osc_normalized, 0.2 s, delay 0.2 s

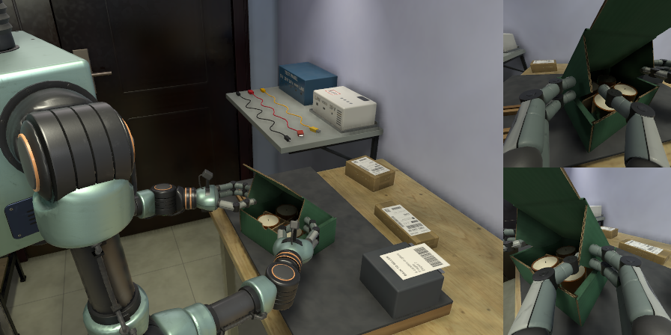R 577 -104 160, 83 55 -7, 55 -83 1, 3, tips 0 -10 145, 12 11 147, -12 10 147. L 566 88 158, 84 -53 -8, -53 -85 0, 33, tips 0 26 146, 12 -24 147, -12 -24 146. Base. Camera -39 -684 772, 55 69 -47, 77 -64 -3

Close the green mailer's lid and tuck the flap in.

[0.000, 0.000, 0.000, 0.000, 0.000, 0.000, 1.00, 0.000, 0.000, 0.000, 0.000, 0.000, 0.000, 0.000, 0.000, 0.000, -0.077, 0.008, 0.013, 0.000, 0.000, 0.000, 0.46, 0.000, 0.000, 0.000, 0.000, 0.000, 0.000, 0.000, 0.000, 0.000, 0.000, 0.000, 0.000]
